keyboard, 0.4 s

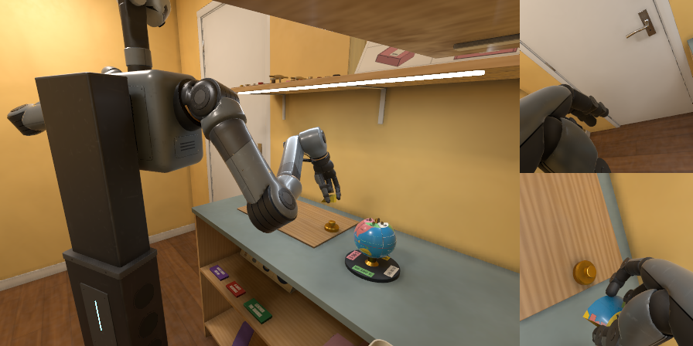R 235 317 852, 18 90 -39, 42 29 86, 11, tips 16 37 123, 28 87 110, 6 44 74, -15 76 121. L -568 57 1254, 1 100 -1, -41 0 -91, 96, tips 17 13 122, 29 -106 123, 6 -107 125, -18 -107 121. Base. Camera 495, 0 25 97, 100 1 0

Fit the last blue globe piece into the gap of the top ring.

R> d54 r12 s51 i2 e35 j1 x11
